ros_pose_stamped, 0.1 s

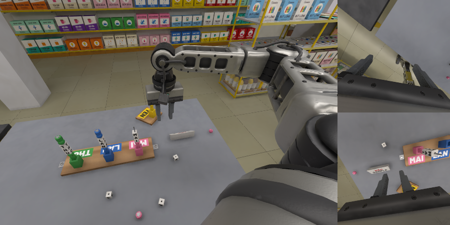R 412 -283 156, 1 0 -100, 43 90 1, 31. L 385 371 202, 0 0 -100, 0 -100 0, 110. Base. Camera 106 -53 499, 59 -48 -65, -63 -78 0
right_pose: {position: {x: 0.4116, y: -0.2831, z: 0.1558}, orientation: {x: 0.222, y: 0.975, z: 0.003, w: 0.002}}
right_gripper: {position: 0.0312}
left_pose: {position: {x: 0.3851, y: 0.3712, z: 0.2018}, orientation: {x: 1.000, y: 0.001, z: 0.000, w: 0.001}}
left_gripper: {position: 0.1100}
base: {forward: 0.0000, left: 0.0000, turn_left: 0.000}

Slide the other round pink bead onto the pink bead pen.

right_pose: {position: {x: 0.3906, y: -0.3343, z: 0.1498}, orientation: {x: 0.218, y: 0.976, z: -0.001, w: 0.000}}
left_pose: {position: {x: 0.3848, y: 0.3710, z: 0.2021}, orientation: {x: 1.000, y: 0.001, z: 0.000, w: 0.000}}
base: {forward: 0.0000, left: 0.0001, turn_left: 0.000}
